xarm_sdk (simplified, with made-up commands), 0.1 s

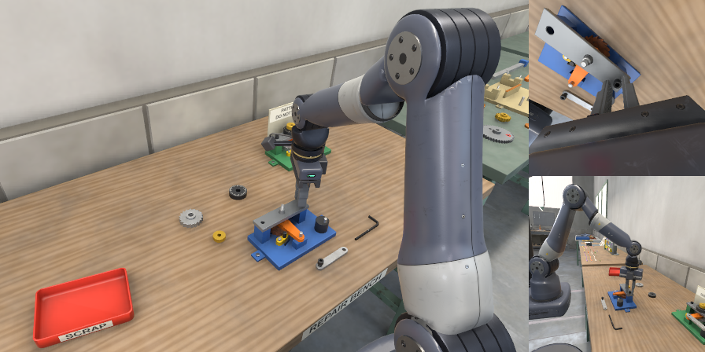R 488 -132 81, 0 0 -100, 86 -51 0, 19. Base. Camera 14 365 641, 63 -51 -59, -60 -80 5
arm.set_servo_cartesian([487.9, -132.0, 81.1, -180.0, 0.2, 59.3])
arm.set_gripper_position(144)
base.move(0.0, 0.0, 0.0)

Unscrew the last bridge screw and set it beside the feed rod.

arm.set_servo_cartesian([487.7, -131.5, 81.6, -180.0, 0.2, 31.8])
base.move(0.0, -0.1, 0.0)
